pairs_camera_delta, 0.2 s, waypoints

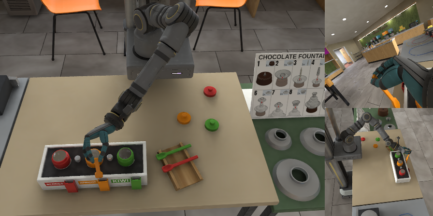R -193 146 830, 8 91 -40, -99 2 -14, 7, tips 13 27 104, 18 47 106, 4 47 105. Base. Camera 962, 2 -64 -77

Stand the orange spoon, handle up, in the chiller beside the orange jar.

position x=-2 y=+6 z=+7 rotation rx=-2.2 ry=+4.8 rz=+0.7 grip=-7 thumb thumb_x=+2 thumb_y=+14 thumb_z=-5 index index_x=-2 index_y=-9 index_z=-4 middle middle_x=+0 middle_y=-5 middle_z=-2 | base forward=+0 left=+0 turn_left=+0.0
